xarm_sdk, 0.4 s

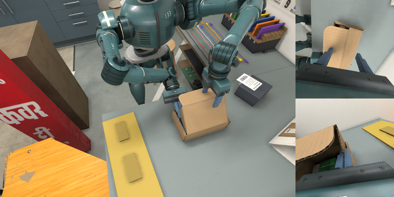R 504 -41 94, 95 -13 -29, -16 -98 -7, 2. L 518 75 185, 9 -1 -100, 99 -7 9, 72. Base. Camera 801 -260 724, -57 15 -81, 34 94 -7
right.set_servo_cartesian([504.2, -40.5, 93.7, -166.8, -72.6, -21.8])
right.set_gripper_position(17)
left.set_servo_cartesian([518.3, 74.6, 185.4, 174.9, 0.4, 85.8])
left.set_gripper_position(555)
base.move(0.0, 0.0, 0.0)

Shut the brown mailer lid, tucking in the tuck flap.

right.set_servo_cartesian([505.4, -40.9, 94.3, -168.1, -72.0, -21.0])
right.set_gripper_position(23)
left.set_servo_cartesian([518.6, 74.9, 161.3, 186.3, 0.3, 85.4])
left.set_gripper_position(533)
